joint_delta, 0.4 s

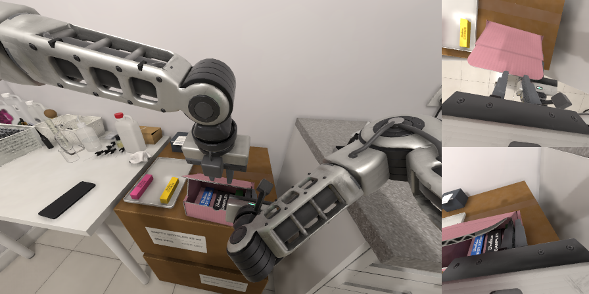R joints 94 10 -124 126 -156 106 -46, 426 -57 844, 90 -12 -42, -14 -99 0, 2. L joints 123 23 -103 119 100 -74 85, 372 29 962, 29 -4 -96, -13 -99 0, 30. Torso joints 314. Base. Camera 129 8 1206, 83 7 -55, 9 -100 0

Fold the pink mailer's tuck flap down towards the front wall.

R500501500501498499502501 L498485503492501499506500 B500500500
